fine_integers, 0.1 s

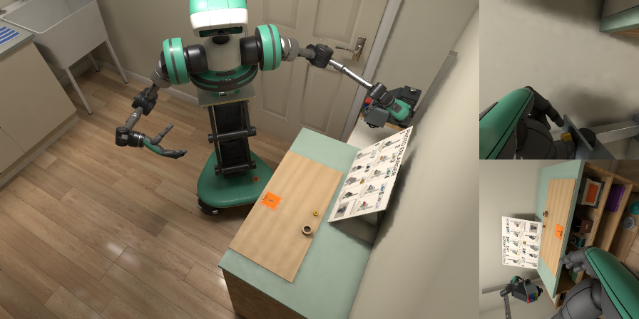R 347 -250 1103, -22 96 16, 71 27 -65, 96, tips 15 -12 123, 21 106 124, 4 106 125, -13 107 122, -28 104 102. L 326 787 955, -25 59 -77, -91 -42 -2, 14, tips 17 -24 125, 15 -62 125, 6 -44 74, -10 -40 66, -22 -39 59. Base. Camera 1199 -112 2064, -59 8 -81, 19 98 -4
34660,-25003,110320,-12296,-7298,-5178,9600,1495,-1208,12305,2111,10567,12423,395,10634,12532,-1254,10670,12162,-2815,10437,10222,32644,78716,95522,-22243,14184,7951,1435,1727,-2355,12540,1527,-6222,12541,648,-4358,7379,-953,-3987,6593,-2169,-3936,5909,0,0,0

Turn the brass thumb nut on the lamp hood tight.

34658,-24956,110306,-12298,-7294,-5175,9600,1492,-1200,12307,2113,10562,12425,393,10631,12533,-1256,10666,12164,-2816,10434,10224,32537,80521,95503,-22197,14189,7913,937,1493,-2978,12387,1527,-6422,12541,641,-4352,7382,-953,-3986,6601,-2157,-3945,5910,5,-14,1
